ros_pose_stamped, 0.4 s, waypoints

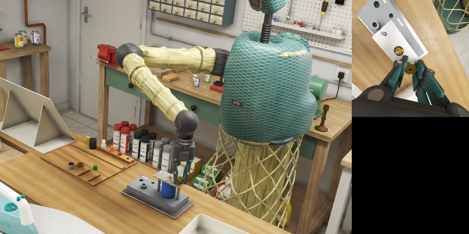R 691 108 146, 0 0 -100, -71 71 0, 23. Camera 1878 1053 1042, -70 -59 -39, -67 74 9
pose: {position: {x: 0.6913, y: 0.1081, z: 0.1464}, orientation: {x: 0.382, y: -0.924, z: 0.002, w: 0.001}}
gripper: {position: 0.0227}

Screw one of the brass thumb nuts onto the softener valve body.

pose: {position: {x: 0.6908, y: 0.1090, z: 0.1452}, orientation: {x: -0.026, y: -1.000, z: 0.001, w: 0.001}}
gripper: {position: 0.0134}
